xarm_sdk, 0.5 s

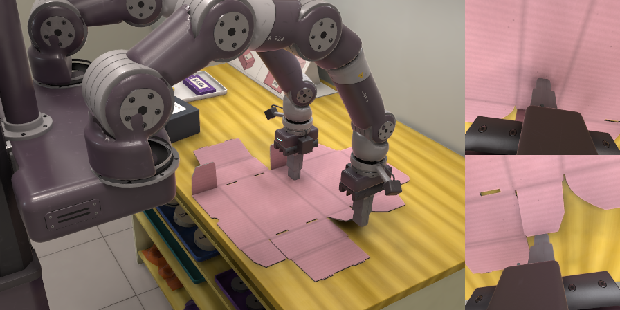R 530 -192 40, 1 0 -100, 100 2 1, 0. L 534 54 15, 0 0 -100, -100 0 0, 0. Base. Camera -151 -862 737, 42 75 -51, 87 -49 -1
right.set_servo_cartesian([529.6, -191.8, 40.0, 179.5, 0.1, 90.9])
right.set_gripper_position(0)
left.set_servo_cartesian([533.7, 53.5, 14.8, 180.0, 0.2, -89.8])
left.set_gripper_position(0)
base.move(0.0, 0.0, 0.0)

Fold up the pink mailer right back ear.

right.set_servo_cartesian([528.1, -157.7, 66.9, 172.3, -2.2, 90.9])
right.set_gripper_position(2)
left.set_servo_cartesian([531.3, 52.8, 5.1, 179.7, 0.0, -89.9])
left.set_gripper_position(1)
base.move(-0.1, -0.1, 0.0)
